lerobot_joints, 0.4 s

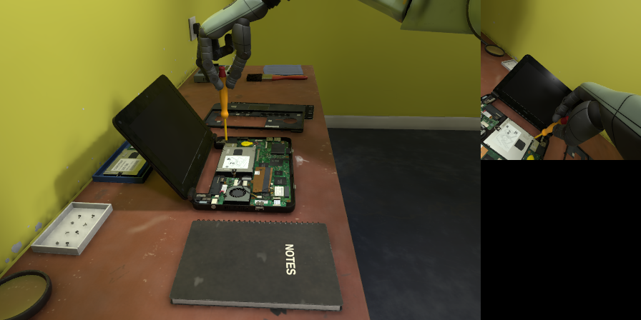R joints -50 16 93 26 -77 -43, 373 504 168, 4 7 -100, -6 100 6, 3, tips 20 45 148, 31 65 149, 8 69 150, -14 52 67. Torso joints 736. Camera -289 379 359, 86 13 -49, 13 -99 -4
{"j1.pos": -49.7, "j2.pos": 15.6, "j3.pos": 92.7, "j4.pos": 26.1, "j5.pos": -76.7, "j6.pos": -43.3, "grip.pos": 3, "thumb_x.pos": 20.0, "thumb_y.pos": 44.9, "thumb_z.pos": 148.0, "index_x.pos": 31.2, "index_y.pos": 65.4, "index_z.pos": 149.3, "middle_x.pos": 8.1, "middle_y.pos": 68.8, "middle_z.pos": 149.8, "ring_x.pos": -13.5, "ring_y.pos": 51.8, "ring_z.pos": 67.4, "t1.pos": 735.7}

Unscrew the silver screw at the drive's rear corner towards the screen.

{"j1.pos": -57.2, "j2.pos": 10.8, "j3.pos": 99.2, "j4.pos": 3.8, "j5.pos": -69.3, "j6.pos": -9.8, "grip.pos": 0, "thumb_x.pos": 22.0, "thumb_y.pos": 61.9, "thumb_z.pos": 142.0, "index_x.pos": 28.2, "index_y.pos": 57.4, "index_z.pos": 146.3, "middle_x.pos": 8.0, "middle_y.pos": 59.6, "middle_z.pos": 145.6, "ring_x.pos": -13.5, "ring_y.pos": 51.4, "ring_z.pos": 67.7, "t1.pos": 735.8}
